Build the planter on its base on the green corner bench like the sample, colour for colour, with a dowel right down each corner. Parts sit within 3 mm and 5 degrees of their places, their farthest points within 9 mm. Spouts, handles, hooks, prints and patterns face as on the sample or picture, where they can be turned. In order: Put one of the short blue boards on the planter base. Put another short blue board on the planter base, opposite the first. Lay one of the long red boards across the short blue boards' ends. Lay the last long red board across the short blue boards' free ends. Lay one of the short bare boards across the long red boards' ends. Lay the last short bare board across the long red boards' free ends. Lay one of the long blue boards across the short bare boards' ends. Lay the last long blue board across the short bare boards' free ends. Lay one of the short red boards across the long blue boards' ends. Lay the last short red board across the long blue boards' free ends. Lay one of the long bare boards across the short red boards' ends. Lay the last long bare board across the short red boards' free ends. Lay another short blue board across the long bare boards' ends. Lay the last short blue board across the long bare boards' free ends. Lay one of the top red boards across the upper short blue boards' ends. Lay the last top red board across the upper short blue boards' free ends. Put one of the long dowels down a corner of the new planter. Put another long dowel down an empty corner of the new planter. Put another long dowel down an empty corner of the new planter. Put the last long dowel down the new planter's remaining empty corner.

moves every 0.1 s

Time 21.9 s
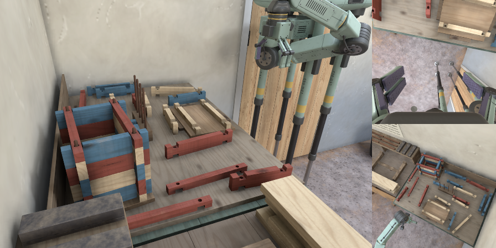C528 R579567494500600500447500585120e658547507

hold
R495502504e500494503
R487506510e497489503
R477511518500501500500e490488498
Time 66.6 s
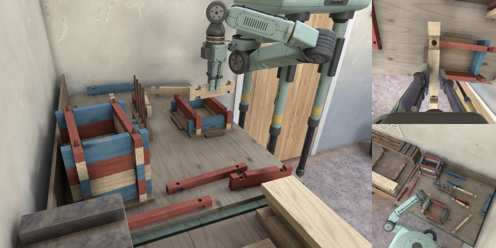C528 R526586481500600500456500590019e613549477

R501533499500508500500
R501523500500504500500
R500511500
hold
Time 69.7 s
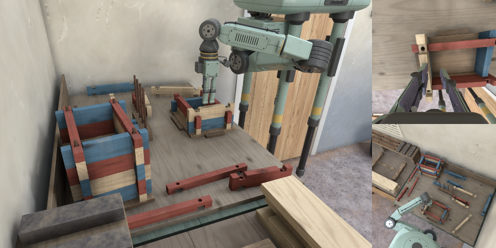C528 R519598487500600500474500597027e606555472

R470499525500519500500e462492486
R470501525500520500500e460494487
R471503525500519500500
R471503525500519500500
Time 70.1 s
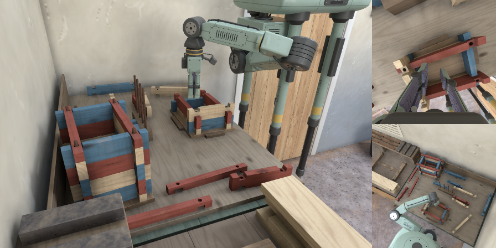C528 R507598497501600500502500600027e590552466

R471503525500519501500
R471503525500520501500
R471504525501520501500e457500497
R471504525501520500500e458498499
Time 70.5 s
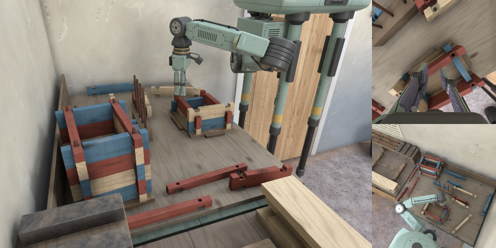C528 R495600508500600500530500595027e572552463

R471504524500519500500
R471503525500519501500
R470504525500520501500
R471504525500520501500
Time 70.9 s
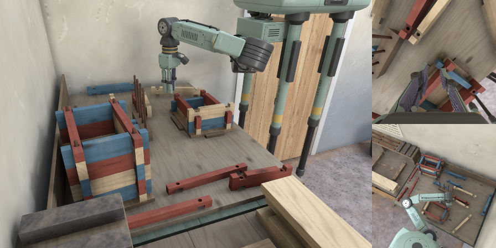C528 R483601518500600500555500584027e554553464

R470504525500520501500e459502509
R471504525500520501500e461503510
R470505525500520500500e461504511
R471506525500519500500e462505513
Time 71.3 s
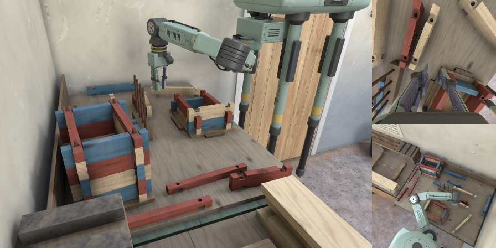C528 R470603528500600500576500565027e537554468

R471506525501520500500e463505515
R471507525501520501500
R471509524500519501500
R473511523500517501500
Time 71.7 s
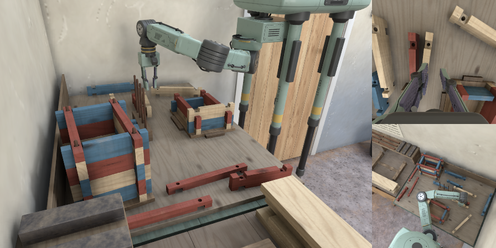C528 R458606538501600500591500541027e521557474

R477512520500513501500
R484514514500507501500
R491511508500503501500e491503506
R496506503
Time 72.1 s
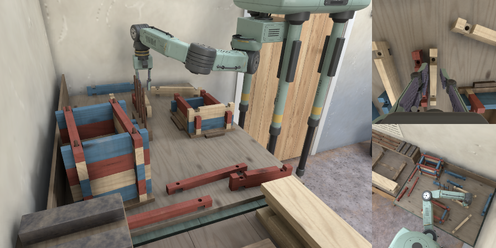C528 R451611544500600500596500529027e513560479

hold
hold
hold
R500507499
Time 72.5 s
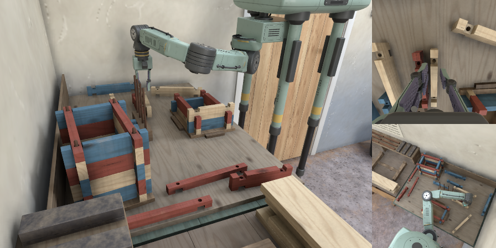C528 R451612544499600500596501529027e513560479

R500514499
R500521500
R500521500
R501517500
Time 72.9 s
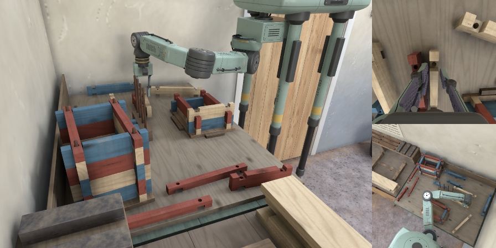C528 R451620544500600500596500529027e513564478

R500511500500500500482e500504499
R500506500
hold
R500501500
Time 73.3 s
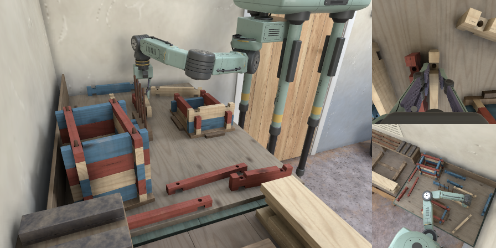C528 R451622544500600500596500529020e513565478

hold
hold
R501489500500498499500
R501477500500495499500
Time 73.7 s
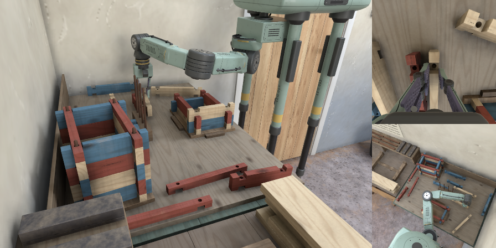C528 R451619544500600500595500531020e513565478

R502471499500489500500e503483502
R503472498500483500500e506480501
R505472497500480500500e508480500
R507473497500480500500e508481500
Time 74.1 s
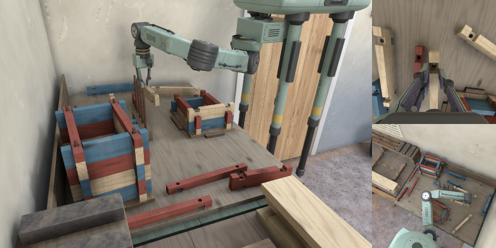C528 R453607543500600500585500552020e515557479

R509475496500480500500e511482498
R511476494500480500500
R514478493500480500500
R517481492500480499500
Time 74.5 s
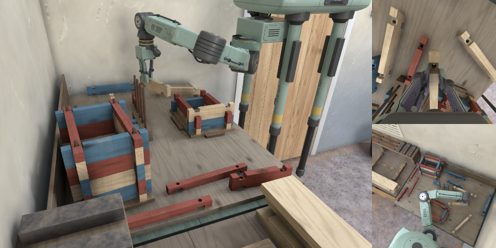C528 R458598541499600500567500574020e520550477

R520484491500480499500
R521487490500481500500e523486493
R522489489500480500500e526485492
R523491489500480499500e526488492
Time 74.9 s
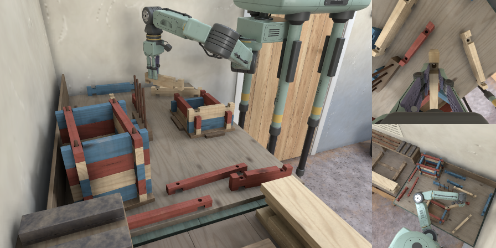C528 R466593537499600500543500590020e530545474

R523494489500480499500e526491492
R524497489500480499500e523501490
R525498489500480500500e521509488
R525499488500481499500
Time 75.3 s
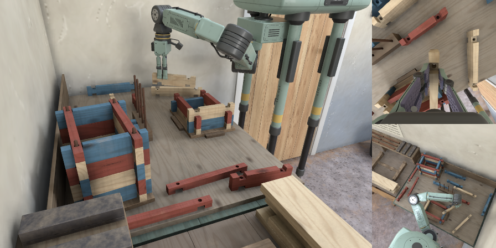C528 R477591532499600500516500599020e540545470

R524500488500480499500
R525500488500480499500
R525501489500481500500
R524502489500480500500
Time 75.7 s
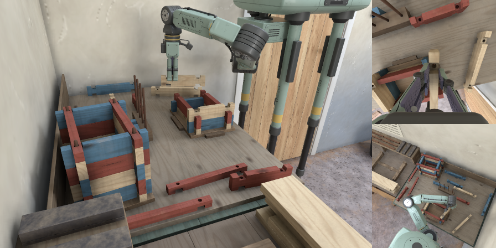C528 R487592528499600500487500599020e552544467

R524505488500480499500
R524507489501481499500e532497498
R519510491501486499500
R513512494500492500500
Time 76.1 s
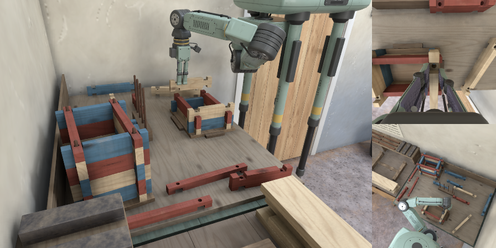C528 R496595524500600500464500593020e564543466

R506509497
hold
hold
hold
R500505500500500499500
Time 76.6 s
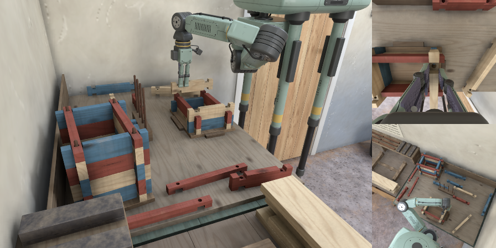C528 R497597523499600500464500593020e566544466

R500511499
R500515500
R500515500
R501513500
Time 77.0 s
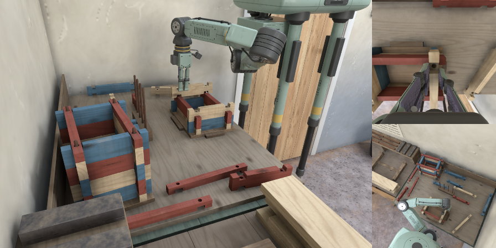C528 R496602523500600500463500593020e565546465

R501512500
R500509500
R500507500
hold
